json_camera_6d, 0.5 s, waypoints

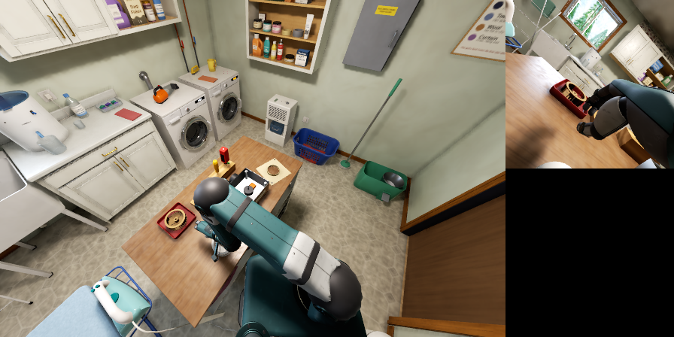R -254 315 856, -37 38 85, -75 -66 -4, 25, tips 15 27 124, 24 67 125, 6 67 125. Base. Camera 955, 0 -63 -78
{"arm": {"position": [-0.254, 0.315, 0.856], "rotation": [-0.542, 0.653, -0.529, -0.754, -0.656, -0.039], "gripper": 0.025, "thumb": [0.015, 0.027, 0.124], "index": [0.024, 0.067, 0.125], "middle": [0.006, 0.067, 0.125]}, "base": [0.000, 0.000, 0.000]}

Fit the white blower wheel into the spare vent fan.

{"arm": {"position": [-0.153, 0.355, 0.831], "rotation": [-0.573, 0.638, -0.514, -0.820, -0.446, 0.360], "gripper": 0.025, "thumb": [0.015, 0.027, 0.124], "index": [0.024, 0.067, 0.125], "middle": [0.006, 0.067, 0.125]}, "base": [0.000, 0.000, 0.000]}
